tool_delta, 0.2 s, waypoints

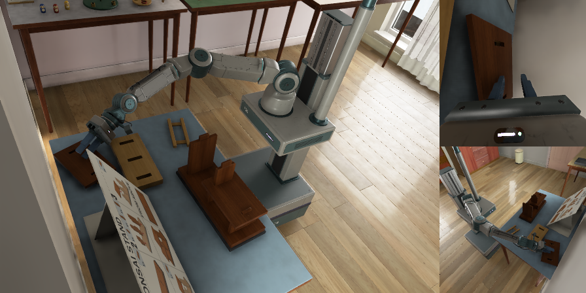R -341 883 828, -48 40 -78, -21 -91 -34, 35. Base. Camera 939, 9 69 72, 99 -14 0

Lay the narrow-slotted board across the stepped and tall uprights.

R495491496502504498501 B500500500
